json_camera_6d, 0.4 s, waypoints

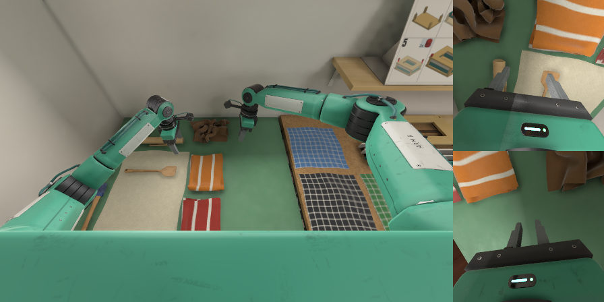R 67 -68 805, -17 70 70, 1 -71 71, 28. L -220 -33 781, 7 58 81, 0 82 -58, 80. Base. Head 0 55. Camera 1506, 0 -57 -82
{"right": {"position": [0.067, -0.068, 0.805], "rotation": [-0.985, -0.127, -0.119, 0.005, -0.707, 0.707], "gripper": 0.028}, "left": {"position": [-0.220, -0.033, 0.781], "rotation": [0.998, -0.039, -0.053, 0.001, 0.816, -0.578], "gripper": 0.080}, "base": [0.000, 0.000, 0.000], "head": [0.000, 0.961]}

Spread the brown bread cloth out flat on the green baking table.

{"right": {"position": [0.060, -0.071, 0.807], "rotation": [-0.986, -0.120, -0.115, 0.007, -0.720, 0.694], "gripper": 0.038}, "left": {"position": [-0.218, -0.040, 0.786], "rotation": [0.997, -0.046, -0.063, 0.001, 0.816, -0.578], "gripper": 0.073}, "base": [0.000, 0.000, 0.000], "head": [0.000, 0.961]}
